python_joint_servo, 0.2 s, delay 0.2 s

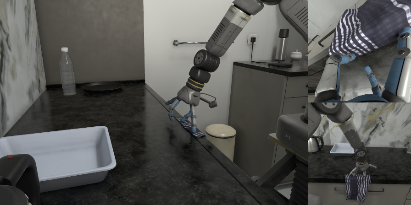R joints 45 36 112 39 14 -94, 361 -291 840, 37 -16 -92, 91 25 32, 34, tips 0 -23 123, 97 0 108, 0 24 123, -96 0 109. Torso joints 184. Camera 636 452 1134, -23 -93 -28, -97 25 -1
arm.servo_j([0.783, 0.620, 1.949, 0.680, 0.239, -1.643])
arm.gripper.move(0.034)
arm.move_thumb(0.000, -0.023, 0.123)
arm.move_index(0.097, 0.000, 0.108)
arm.move_middle(0.000, 0.024, 0.123)
arm.move_ring(-0.096, 0.000, 0.109)
torso.move(0.184)

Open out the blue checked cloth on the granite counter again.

arm.servo_j([0.790, 0.613, 1.974, 0.726, 0.218, -1.706])
arm.gripper.move(0.037)
arm.move_thumb(0.000, -0.027, 0.125)
arm.move_index(0.093, 0.000, 0.111)
